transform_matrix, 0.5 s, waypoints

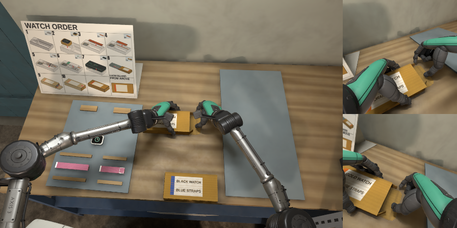R 643 -216 21, 0 39 -92, 100 -1 0, 33, tips 16 14 124, 15 80 125, 6 43 75, -10 40 66, -21 39 60. L 623 -126 29, -5 -48 -88, -100 9 1, 85, tips 15 7 124, 21 -94 126, 4 -93 125, -12 -92 121, -28 -97 106. Base. Camera 186 -154 907, 47 4 -88, 6 -100 -2
right matrix: 0.007 1.000 0.002 0.643 0.923 -0.008 0.386 -0.216 0.386 -0.001 -0.923 0.021; gripper: 0.033; thumb: 0.016 0.014 0.124; index: 0.015 0.080 0.125; middle: 0.006 0.043 0.075; ring: -0.010 0.040 0.066; little: -0.021 0.039 0.060
left matrix: -0.077 -0.996 -0.052 0.623 -0.875 0.093 -0.475 -0.126 0.478 0.009 -0.878 0.029; gripper: 0.085; thumb: 0.015 0.007 0.124; index: 0.021 -0.094 0.126; middle: 0.004 -0.093 0.125; ring: -0.012 -0.092 0.121; little: -0.028 -0.097 0.106
base: 0.000 0.000 0.000

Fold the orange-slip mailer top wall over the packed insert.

right matrix: -0.250 0.962 -0.111 0.639 0.886 0.274 0.375 -0.207 0.391 -0.004 -0.921 0.020; thumb: 0.015 0.014 0.124; middle: 0.006 0.044 0.074; ring: -0.010 0.040 0.065; little: -0.021 0.039 0.059
left matrix: -0.077 -0.996 -0.053 0.624 -0.874 0.093 -0.476 -0.126 0.479 0.010 -0.878 0.028; gripper: 0.070; thumb: 0.012 -0.034 0.124; index: 0.021 -0.074 0.127; middle: 0.005 -0.081 0.125; ring: -0.012 -0.084 0.121; little: -0.028 -0.093 0.108
